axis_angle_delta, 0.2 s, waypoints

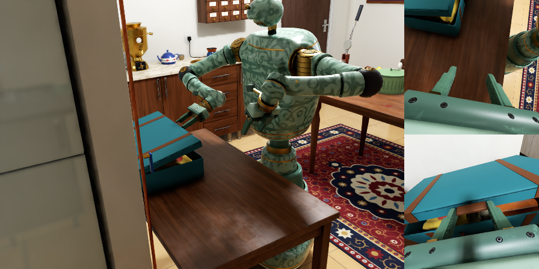R 481 -113 948, 91 1 -41, 1 -100 0, 60. L 389 311 1039, 7 -50 -86, -100 0 -8, 60. Base. Camera 1087 1279 1520, -42 -82 -38, -88 47 -5

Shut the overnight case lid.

right position: -0.2 0.0 -1.7; rotation: 0.68 0.73 0.04 0.6; gripper: 5.4
left position: 0.1 0.0 -0.1
base: 0.0 0.0 0.0
